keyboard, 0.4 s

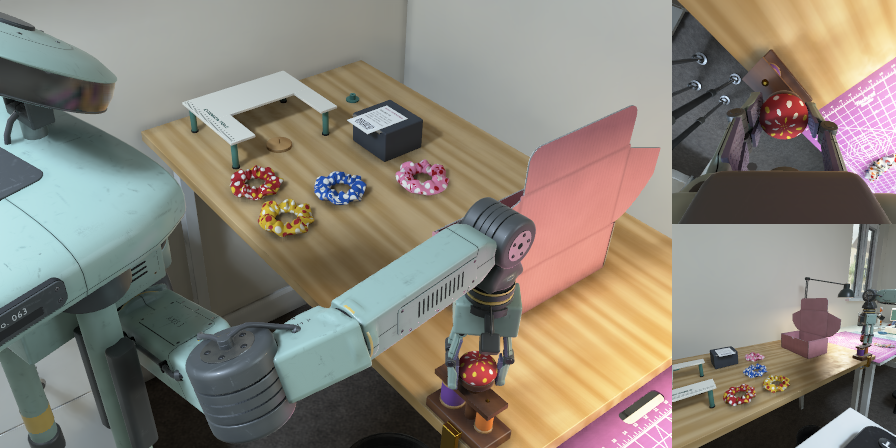R 191 829 756, 0 100 0, 99 0 -11, 53. Base. Camera 943, -1 60 80, 100 1 0

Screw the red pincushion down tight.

> e19 z12
